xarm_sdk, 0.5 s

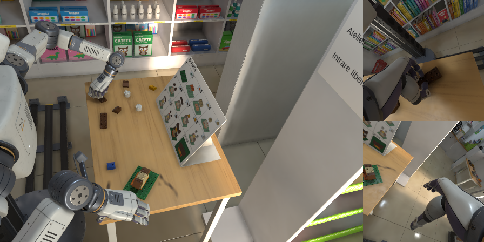R 390 -345 267, 0 0 -100, 100 0 0, 96, tips 15 -12 123, 21 106 124, 4 106 125, -13 107 122, -28 104 102. L 362 422 5, 0 0 -100, 89 46 0, 7, tips 18 -30 107, 18 -62 108, 7 -44 70, -10 -40 63, -21 -40 57. Base. Camera 364 -708 1035, 26 64 -72, 96 -25 12
right.set_servo_cartesian([389.9, -345.2, 266.8, -180.0, -0.1, 90.0])
right.set_gripper_position(850)
right.move_thumb(15.0, -12.0, 123.1)
right.move_index(21.1, 105.6, 124.2)
right.move_middle(4.0, 106.3, 125.3)
right.move_ring(-12.5, 106.7, 121.6)
right.move_little(-28.1, 104.4, 102.2)
left.set_servo_cartesian([361.6, 422.4, 4.7, -179.9, 0.0, 117.5])
left.set_gripper_position(65)
left.move_thumb(17.9, -30.4, 106.6)
left.move_index(18.4, -61.9, 108.2)
left.move_middle(6.5, -43.5, 70.4)
left.move_ring(-9.7, -40.4, 62.9)
left.move_little(-21.0, -39.8, 56.7)
base.move(0.0, 0.0, 0.0)

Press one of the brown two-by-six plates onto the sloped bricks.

right.set_servo_cartesian([390.1, -345.4, 266.8, -180.0, -0.1, 90.0])
right.move_thumb(14.9, -12.0, 123.1)
left.set_servo_cartesian([378.7, 354.2, 39.2, -180.0, 0.0, 132.4])
left.set_gripper_position(0)
left.move_thumb(18.0, -35.3, 104.8)
left.move_index(19.2, -54.6, 105.6)
left.move_middle(6.6, -43.6, 65.4)
left.move_ring(-9.7, -41.3, 57.5)
left.move_little(-21.1, -40.8, 52.8)
base.move(0.0, -0.1, 0.0)
